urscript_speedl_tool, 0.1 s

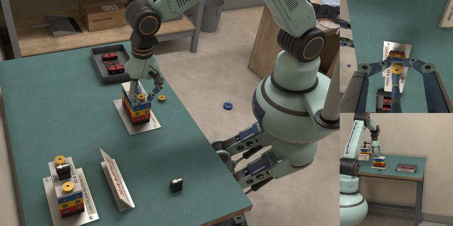R -24 684 809, 3 100 -2, -100 3 -4, 29, tips 0 -22 146, 21 12 146, -20 9 146. Camera 796, 6 68 74, 100 -9 0

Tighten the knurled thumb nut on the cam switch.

speedl(in_tool([0.001, 0.006, 0.001, 0.01, -0.03, -2.20]), a=5)
rq_move(204)
set_thumb([0.000, 0.000, 0.000])
set_index([-0.019, -0.007, -0.002])
set_middle([-0.008, 0.009, 0.000])
